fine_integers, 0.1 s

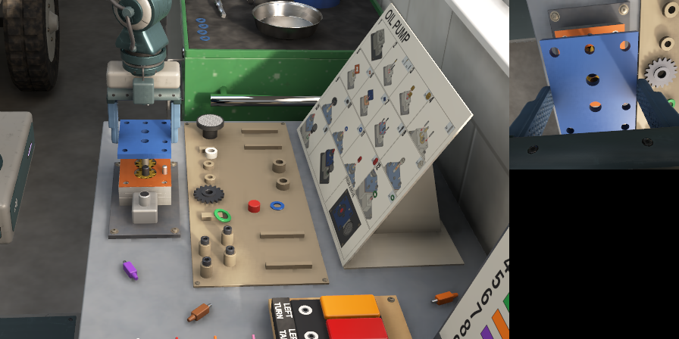R 410 -164 107, 0 -1 -100, 100 -1 0, 84. Base. Camera 431 -1311 766, 12 84 -53, 99 -11 5
41013,-16429,10697,22264,22116,-61,8393,0,0,0

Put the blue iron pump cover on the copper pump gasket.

40925,-16384,10289,22258,22115,-54,7381,-3,0,2
